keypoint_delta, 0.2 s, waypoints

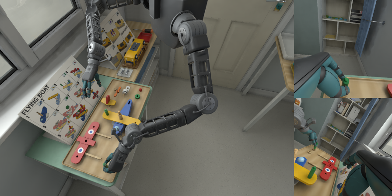R -318 700 576, -3 94 -33, -33 -32 -89, 96, tips 15 -12 123, 23 106 124, 6 106 125, -10 41 66. L -219 806 197, -64 77 3, 5 0 100, 4, tips 15 -32 124, 16 -59 125, 7 -44 69, -10 -40 60. Base. Camera 867, -2 81 59, 100 3 0

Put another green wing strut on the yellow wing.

R500500501501500497499499498t500500500i499500500m500500500r500500501 L500478500500500496500500504t501490497i501509497m500500497r500500497 B500500500
